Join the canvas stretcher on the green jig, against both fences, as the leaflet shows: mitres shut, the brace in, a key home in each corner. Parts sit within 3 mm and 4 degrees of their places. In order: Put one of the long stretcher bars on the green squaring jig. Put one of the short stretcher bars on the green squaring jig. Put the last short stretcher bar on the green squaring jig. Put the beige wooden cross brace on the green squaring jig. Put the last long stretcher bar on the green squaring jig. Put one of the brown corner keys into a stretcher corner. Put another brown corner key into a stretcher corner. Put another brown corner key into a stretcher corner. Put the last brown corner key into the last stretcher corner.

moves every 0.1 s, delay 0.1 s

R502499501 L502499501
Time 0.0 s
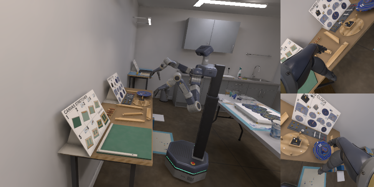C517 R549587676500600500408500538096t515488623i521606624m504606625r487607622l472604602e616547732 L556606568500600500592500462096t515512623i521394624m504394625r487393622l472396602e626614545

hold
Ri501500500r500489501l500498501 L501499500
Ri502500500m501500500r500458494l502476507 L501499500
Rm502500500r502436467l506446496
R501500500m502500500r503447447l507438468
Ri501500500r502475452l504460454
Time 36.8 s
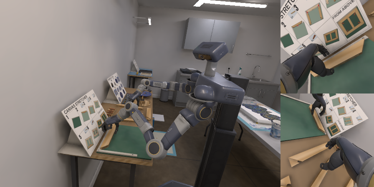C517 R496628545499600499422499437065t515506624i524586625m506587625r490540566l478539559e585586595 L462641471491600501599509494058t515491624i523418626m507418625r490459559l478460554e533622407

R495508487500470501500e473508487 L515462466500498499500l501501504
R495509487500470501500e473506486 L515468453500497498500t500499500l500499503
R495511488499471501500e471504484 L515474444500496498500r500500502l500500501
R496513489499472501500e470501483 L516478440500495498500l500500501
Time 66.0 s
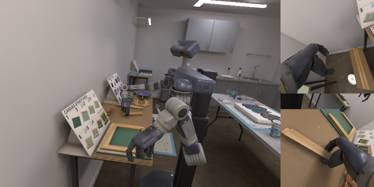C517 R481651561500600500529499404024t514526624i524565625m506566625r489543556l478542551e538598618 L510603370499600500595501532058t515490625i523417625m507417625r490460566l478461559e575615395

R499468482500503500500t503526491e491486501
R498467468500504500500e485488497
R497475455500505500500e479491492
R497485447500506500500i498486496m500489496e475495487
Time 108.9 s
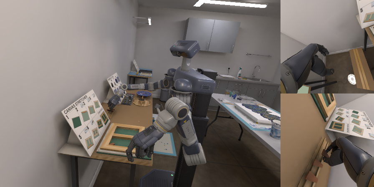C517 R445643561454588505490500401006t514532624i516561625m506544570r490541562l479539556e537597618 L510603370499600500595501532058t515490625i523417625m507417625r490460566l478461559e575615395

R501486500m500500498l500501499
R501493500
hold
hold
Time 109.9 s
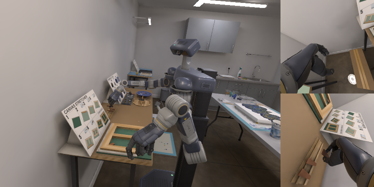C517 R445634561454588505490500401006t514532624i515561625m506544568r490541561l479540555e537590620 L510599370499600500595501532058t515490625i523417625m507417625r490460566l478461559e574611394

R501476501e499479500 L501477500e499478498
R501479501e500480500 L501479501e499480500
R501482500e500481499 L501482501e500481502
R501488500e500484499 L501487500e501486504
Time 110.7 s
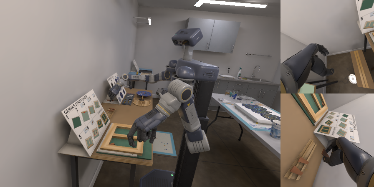C517 R445621561454589505490500401006t514532624i515561625m506544568r490541561l479540555e537577619 L510586370499600500595501532058t515490625i523417625m507417625r490460566l478461559e574598395

hold
R506501489500504500500
R511505476500508500500
R516509462500511500500
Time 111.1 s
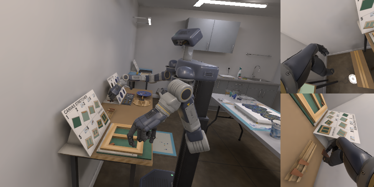C517 R446622558454589507486500401006t514532624i515561625m506544568r490541561l479540555e537577620 L510586370499600500595501532058t515490625i523417625m507417625r490460566l478461559e574598395

R520511451500514500500
R522512445500516500500
R523513444500516499500
R522512445499516499500i501495499r500501499
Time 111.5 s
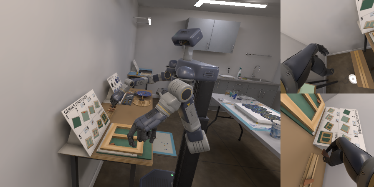C517 R456627537457589516466501406006t514532624i515561625m506544568r490541561l479540555e533578617 L510586370499600500595501532058t515490625i523417625m507417625r490460566l478461559e574598395

R521512446499517500500i500496499
R521512446500517500500
R522512447500517500500
R521512450500516500500i501495499
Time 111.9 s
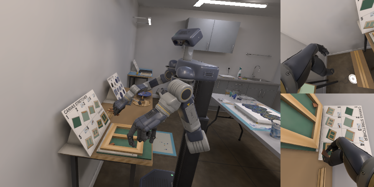C517 R466633514464590526444501417006t514532624i515561625m506544568r490542560l479540555e524593599 L510586370499600500595501532058t515490625i523417625m507417625r490460566l478461559e574598395

R519513453500514500500t501506498i501495498m500500499l500500499e482516448
R517515458500513501500t501504499i501496499e485510452
R515516465499511501500t500504499
R511519477499507500500
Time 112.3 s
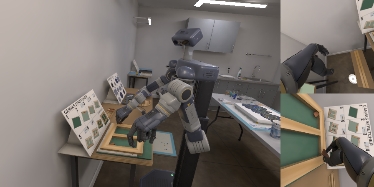C517 R475639495470590533428501431006t515532624i516561625m506544568r490542560l479540554e518601576 L510586370499600500595501532058t515490625i523417625m507417625r490460566l478461559e574598395

R506522489500503500500l500500501
R503520497500501500500
R501515500 L501499502
R501508501
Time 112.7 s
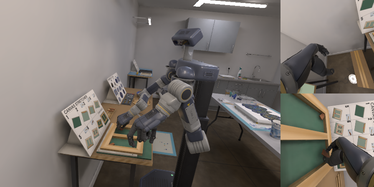C517 R477648490472590534424501435006t514532624i516561626m506544567r490542560l478540555e519604568 L510586370499600500595501532058t515490625i523417625m507417625r490460566l478461559e574598395

hold
R501500501
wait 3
R500499502
R498499503500501500500
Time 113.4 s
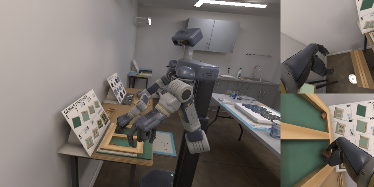C517 R477650490472590534424501435006t514532624i516561626m506544567r490542560l478540555e519605569 L510586370499600500595501532058t515490625i523417625m507417625r490460566l478461559e574598395

R497500504
R497500505500501500500
R498500506
R498500505
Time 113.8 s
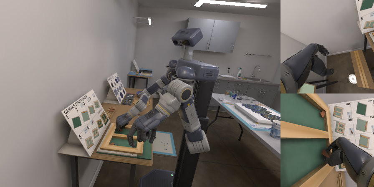C517 R475650491472590534423501436006t514532624i516561626m506544567r490542560l478540555e520605569 L510586370499600500595501532058t515490625i523417625m507417625r490460566l478461559e574598395

R499500503
R498500504
R498500504
R499500503
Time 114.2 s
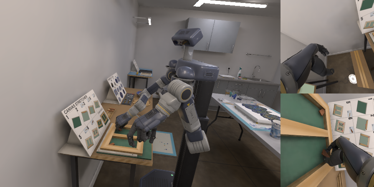C517 R474650493472590534423501436006t514532624i516561626m506544567r490542560l478540555e520605570 L510586370499600500595501532058t515490625i523417625m507417625r490460566l478461559e574598395

R500499502
Rt502504499m500500501
hold
hold
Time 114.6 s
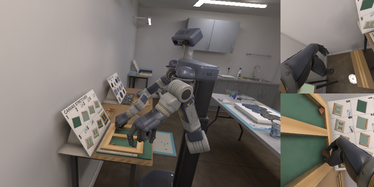C517 R474650493472590534423501436006t514532624i516561626m506544567r490542560l478540555e520605571 L510586370499600500595501532058t515490625i523417625m507417625r490460566l478461559e574598395

Rt500502499i500498499
R501499501t499500500i500499500m500500499
R501498501t499499500i500501500
R501496501t500498500i500503500e497497501
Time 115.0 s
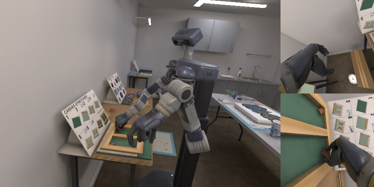C517 R474650493472590534423501436007t515531624i516561625m506544568r490542560l478540555e520605571 L510586370499600500595501532058t515490625i523417625m507417625r490460566l478461559e574598395

R501494501t500498500e496496501
R502491500500501500500e496497499
R507489496500505500500m500500502r500500502l500500502e495498490
R512489491501509499500i499501500m500500505r500498503
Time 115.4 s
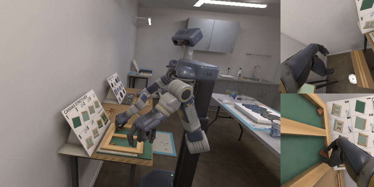C517 R474648493472590534423501436010t515529624i516564625m506544567r490542560l478540555e519604571 L510586370499600500595501532058t515490625i523417625m507417625r490460566l478461559e574598395

R515492489501516497500m500500505r500498503
R517498490501521496500i499500500m500499504r500499503l500500502
R516504492502520497500m500500502
R513509494502516498500m500500502r500500502
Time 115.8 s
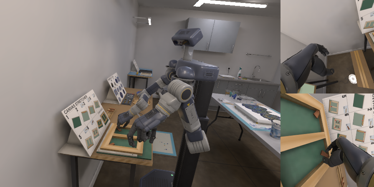C517 R480645489484590540411505455011t515529624i515565625m506543572r490540563l478540557e517604559 L510586370499600500595501532058t515490625i523417625m507417625r490460566l478461559e574598395

R508512497500510498500r500500502
R503512500l501499501
R500508502500500500500
R500503502
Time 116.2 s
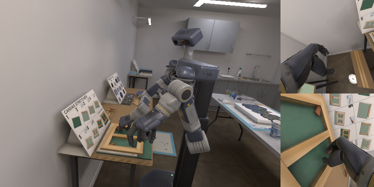C517 R484649488494590543405508470011t515529624i515565625m506543574r490540566l478540558e519605553 L510586370499600500595501532058t515490625i523417625m507417625r490460566l478461559e574598395

R500501503
R499500504
R499499504
R499498504
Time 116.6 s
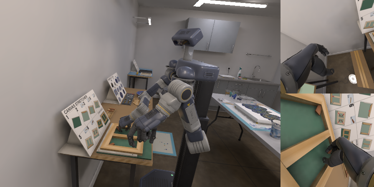C517 R483650488493590544405508469010t515529624i515564625m506543574r490540566l479539559e519605553 L510586370499600500595501532058t515490625i523417625m507417625r490460566l478461559e574598395

R498497504i500501500
R498497504
R498497505
R498498505
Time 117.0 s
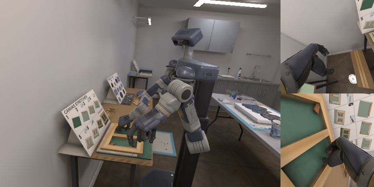C517 R482649490493590544405508469010t515529624i515565625m506543574r490540566l479539559e519605554 L510586370499600500595501532058t515490625i523417625m507417625r490460566l478461559e574598395

R498499505
R498499504
R499499503
hold
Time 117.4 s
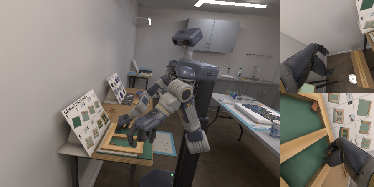C517 R481649491493590544405508469011t515529624i515565625m506543574r490540566l479539559e519605556 L510586370499600500595501532058t515490625i523417625m507417625r490460566l478461559e574598395

R502496499
R504491498e495495497
R503484499
R501481501
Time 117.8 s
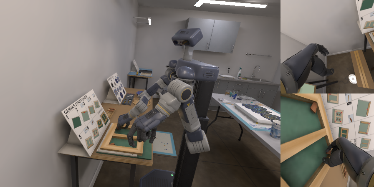C517 R481647491493590543405508469011t515529624i515565625m506543574r490540566l479539559e518605555 L510586370499600500595501532058t515490625i523417625m507417625r490460566l478461559e574598395

R500483501
R501489501
R501494501
hold
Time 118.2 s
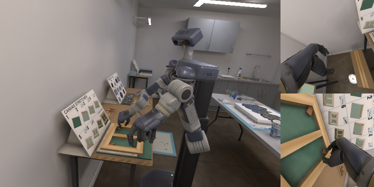C517 R481641491493590543405508469011t515529624i515565625m506543574r490540566l479539559e516603555 L510586370499600500595501532058t515490625i523417625m507417625r490460566l478461559e574598395

hold
R501499501
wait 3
R498496510497506500500t501498500i500502500
R493493521494513500500
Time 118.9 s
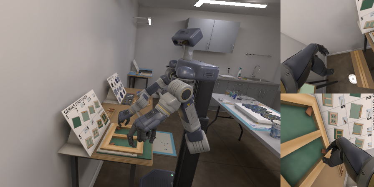C517 R481640491493590544405508469011t515529624i515565625m506543574r490540566l479539559e516602555 L510586370499600500595501532058t515490625i523417625m507417625r490460566l478461559e574598395

R489493533491521500500t500498500
R487495542489526500500e509508521
R486497546488529501500e513509524
R485499548487530503500e516511522
